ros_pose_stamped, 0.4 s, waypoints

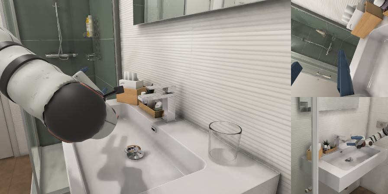R 438 -212 994, 96 29 6, 23 -59 -77, 91. Camera -190 -595 1170, 91 31 -28, 32 -95 -1
pose: {position: {x: 0.4383, y: -0.2122, z: 0.9943}, orientation: {x: -0.655, y: 0.199, z: -0.607, w: 0.404}}
gripper: {position: 0.0912}

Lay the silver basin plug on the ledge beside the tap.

pose: {position: {x: 0.4279, y: -0.2448, z: 0.9874}, orientation: {x: -0.544, y: 0.431, z: -0.537, w: 0.479}}
gripper: {position: 0.0317}
